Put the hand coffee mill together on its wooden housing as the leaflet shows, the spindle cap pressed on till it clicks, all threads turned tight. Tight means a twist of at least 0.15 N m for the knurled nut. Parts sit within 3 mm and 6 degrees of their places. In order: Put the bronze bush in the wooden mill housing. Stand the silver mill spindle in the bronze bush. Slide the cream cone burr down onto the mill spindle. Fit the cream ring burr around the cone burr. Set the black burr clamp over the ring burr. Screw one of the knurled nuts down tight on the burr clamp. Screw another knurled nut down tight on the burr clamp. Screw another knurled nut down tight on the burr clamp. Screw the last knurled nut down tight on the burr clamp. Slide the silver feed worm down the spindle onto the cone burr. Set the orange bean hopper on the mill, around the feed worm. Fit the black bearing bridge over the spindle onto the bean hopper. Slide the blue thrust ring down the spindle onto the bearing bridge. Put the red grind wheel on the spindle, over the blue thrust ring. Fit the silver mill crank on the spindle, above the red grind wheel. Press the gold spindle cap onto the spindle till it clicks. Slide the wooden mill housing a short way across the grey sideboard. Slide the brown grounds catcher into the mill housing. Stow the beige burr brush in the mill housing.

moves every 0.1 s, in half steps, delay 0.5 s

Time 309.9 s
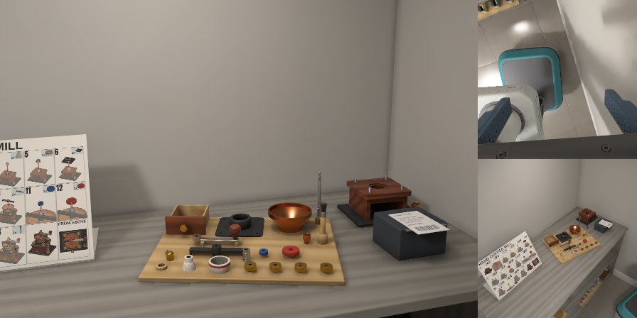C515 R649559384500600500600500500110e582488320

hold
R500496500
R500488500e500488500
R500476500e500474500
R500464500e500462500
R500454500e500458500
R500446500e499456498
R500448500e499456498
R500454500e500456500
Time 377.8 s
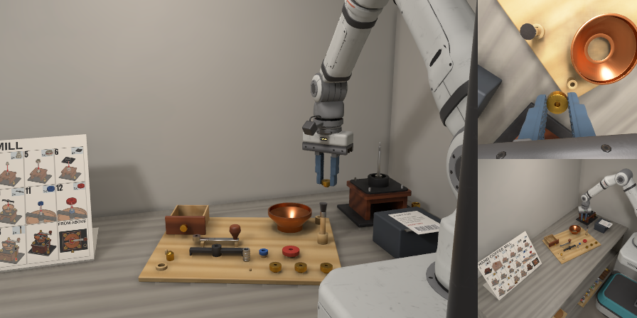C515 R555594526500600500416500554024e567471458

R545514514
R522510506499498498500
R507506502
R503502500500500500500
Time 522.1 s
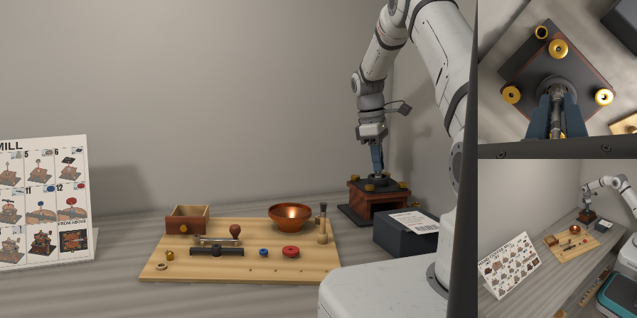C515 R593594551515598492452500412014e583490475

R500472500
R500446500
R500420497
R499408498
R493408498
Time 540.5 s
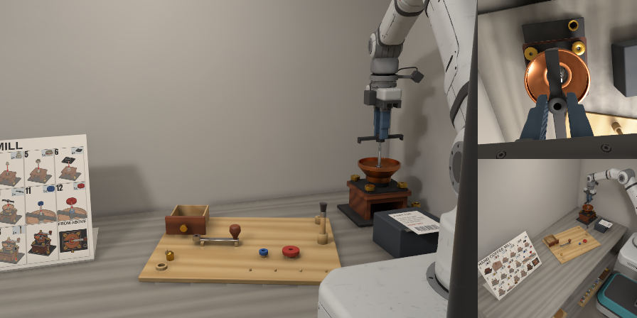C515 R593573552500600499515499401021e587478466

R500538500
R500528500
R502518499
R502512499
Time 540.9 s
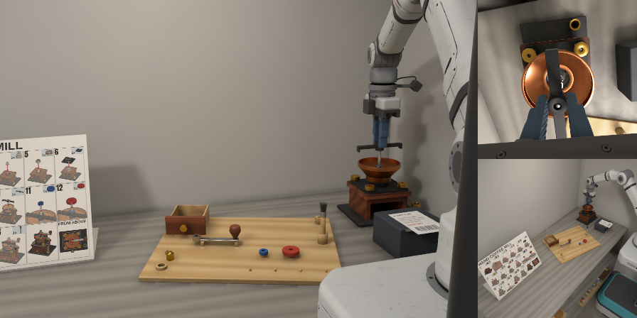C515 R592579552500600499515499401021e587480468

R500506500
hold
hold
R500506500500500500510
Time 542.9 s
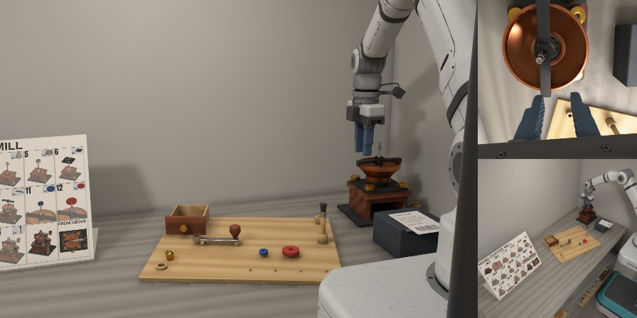C515 R578581545498600499528500404030e581477465

R420532429496456505500
R422534428494456505500
R422534428494456505500
R422534428494456505500
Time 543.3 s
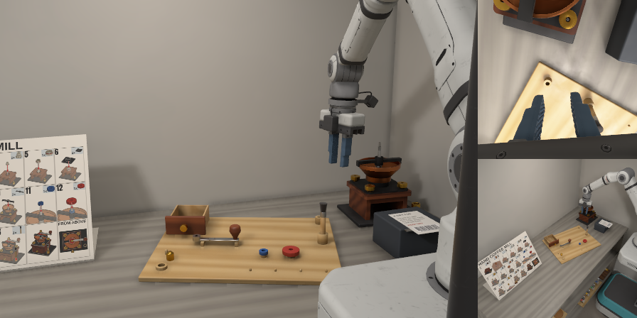C515 R559585531495600496554500416030e574471459

R422532428494456505500
R423534430492456503500
R425536429492456503500
R428542434492458503500
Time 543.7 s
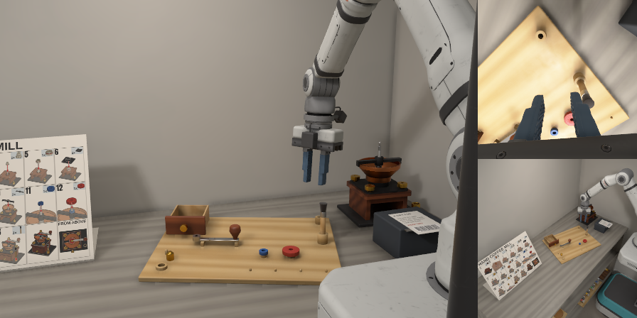C515 R542591516494599491578499438030e565470455

R436548440494462502500
R451552454496472501500
R473546473497484502500
R490530490498494501500
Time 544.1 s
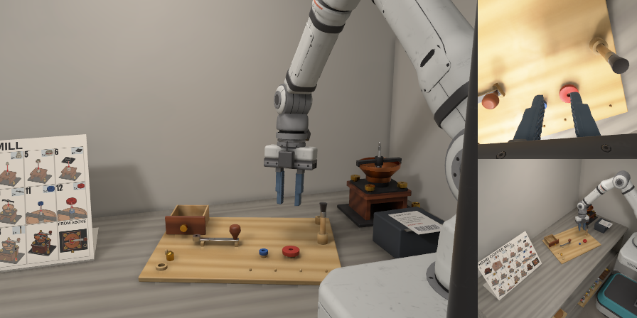C515 R524600499495598483596499471030e553472453

R498512497
hold
hold
hold
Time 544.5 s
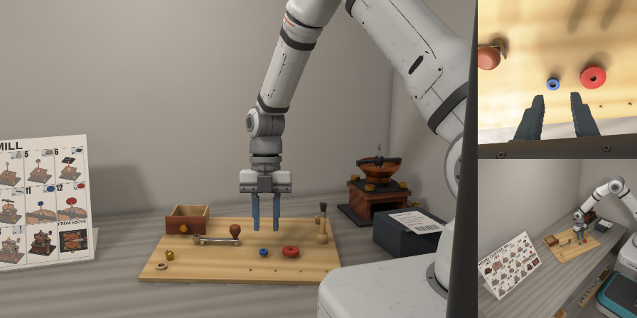C515 R514609489499598480600499491030e544476453

R499512498
R499522496
R499530496
R499532498
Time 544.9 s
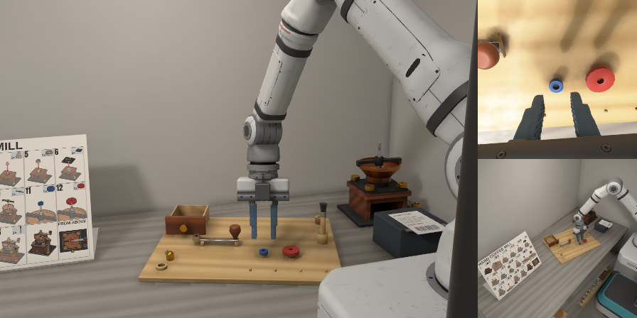C515 R513612489499598479600500492030e542479455

R500526500
R500518500
R500508500
hold
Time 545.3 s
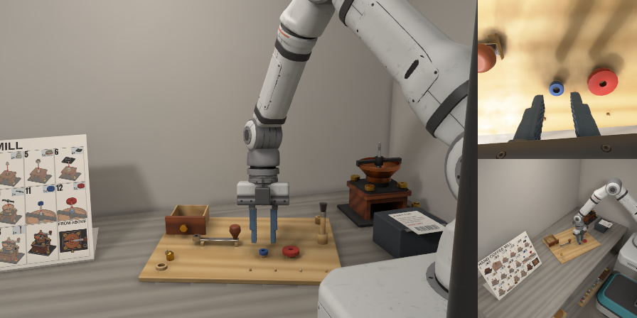C515 R513616488499598479600500492030e541481456

hold
R500500500500500500484
hold
hold
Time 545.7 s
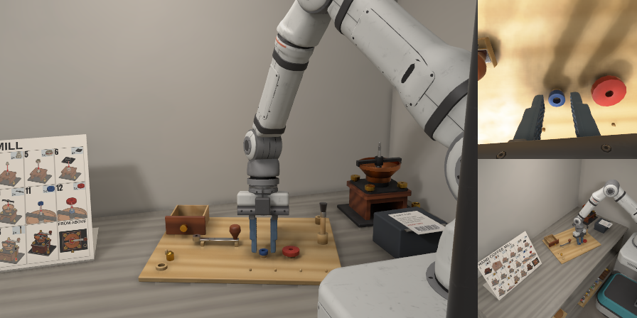C515 R513620488499598479600500492030e540483458

hold
hold
hold
R502498499500500500495
hold
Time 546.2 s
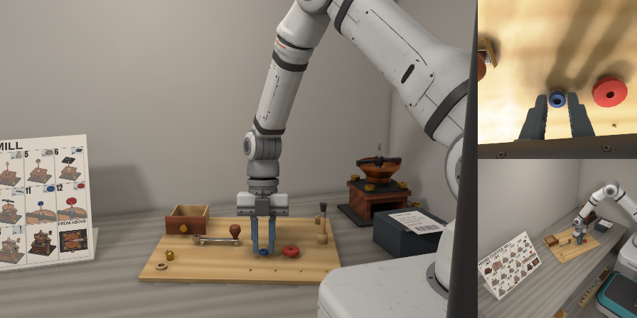C515 R513620488499598479600500492020e540484458

R500500500
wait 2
R500480500
R505458504
R522436516
R540426530
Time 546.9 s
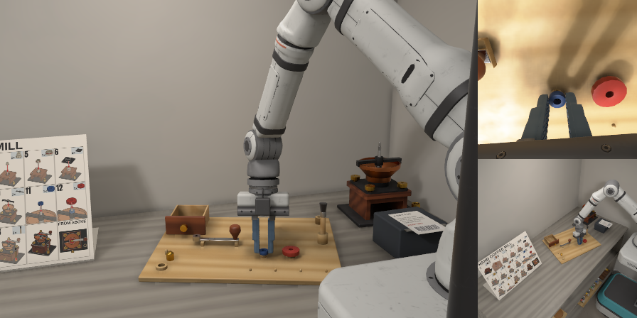C515 R513620488499598479600500492019e540484458

R558430544
R568438554500498500500
R574448560
R576454563
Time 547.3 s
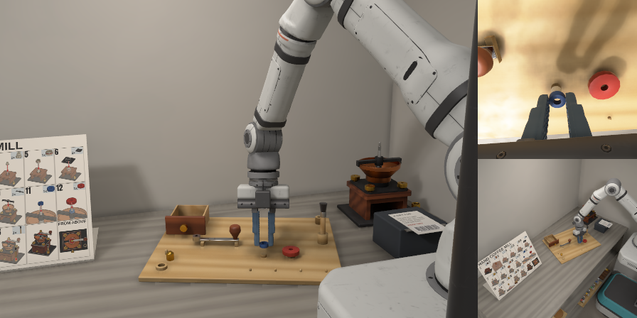C515 R514612490498598479600500492019e543479455

R578458562
R578458562
R579456563
R578456565
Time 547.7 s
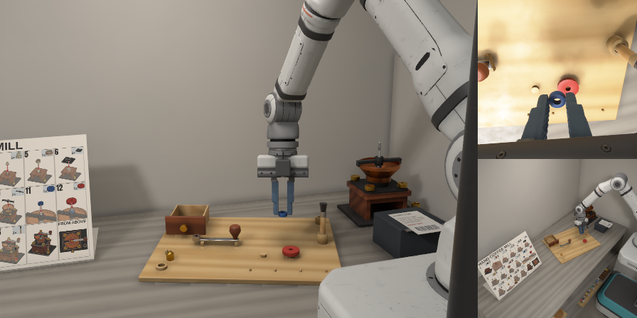C515 R526600499498598479600501493019e551474454

R576458563
R576460563500498497500
R578458562
R578458562
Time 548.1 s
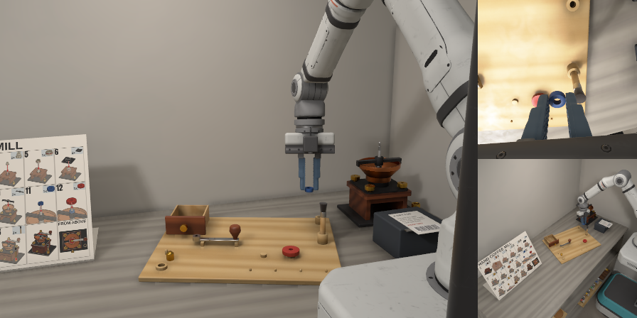C515 R542591512498598479600501493019e562472457

R579458563
R579458563500498500500
R576460563
R576462563
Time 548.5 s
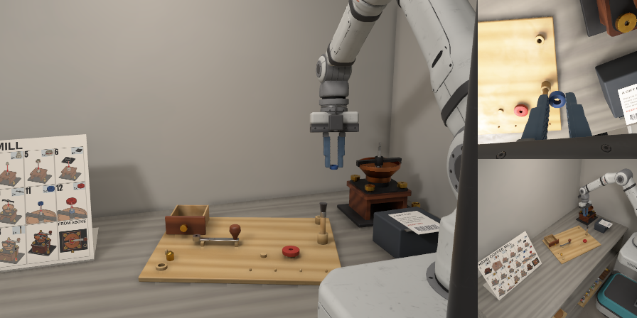C515 R559582525499598479600500494019e570473460

R574476560
R566492553
R542512533
R519524516
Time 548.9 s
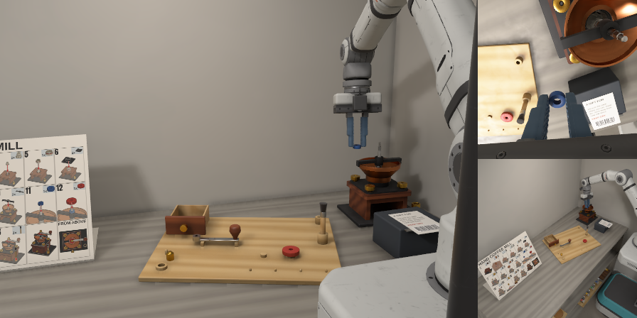C515 R576573539499598479600500494019e578477465

R506520505
hold
hold
hold
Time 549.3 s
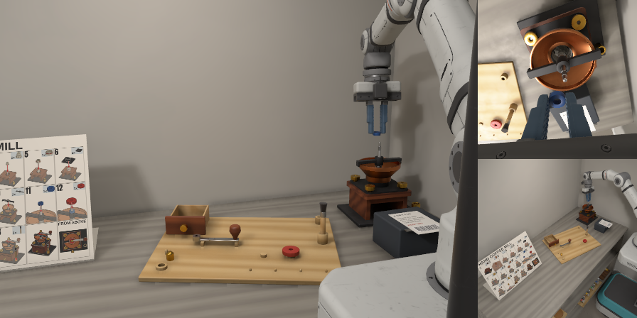C515 R591569551499598479600500494019e586486472

hold
hold
R502508499
R502520499
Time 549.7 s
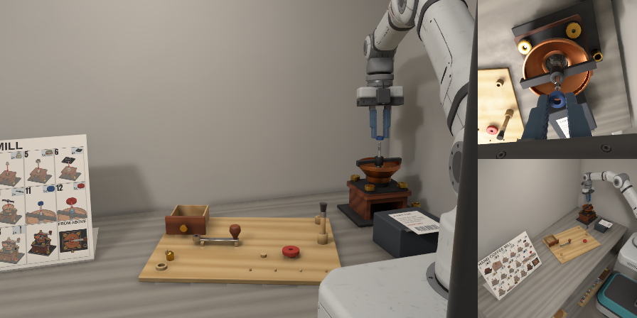C515 R592572552499598479600500494019e587489475

R502526499
R502526499
R502526499
R500526500
R500524500
R500522500
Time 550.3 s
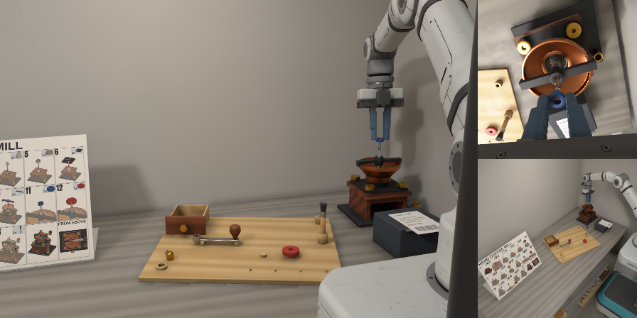C515 R592574552499598479600500494019e587490475

R500518500
R500514500
R500508500
hold
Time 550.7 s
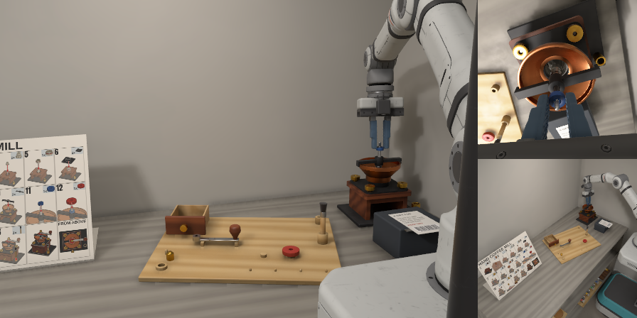C515 R592580552499598479600500494019e587492476

hold
R500504500500500500519
hold
hold
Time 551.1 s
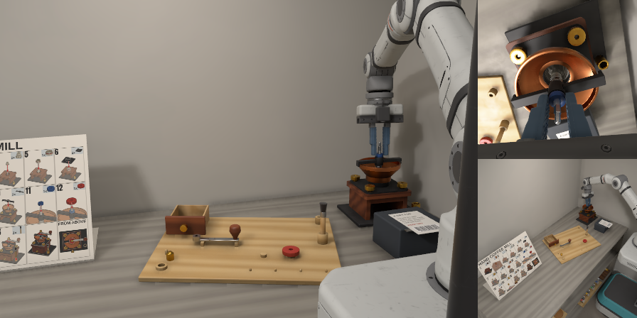C515 R592584552499598479600500494019e587493477

hold
hold
hold
R500492500
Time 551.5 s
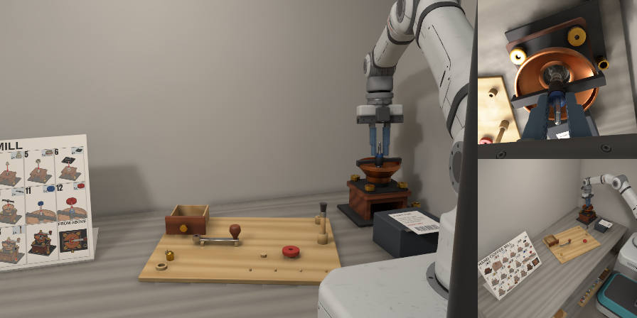C515 R592584552499598479600500494019e587493477

R500478500
R501470492
R501472477
R491478454
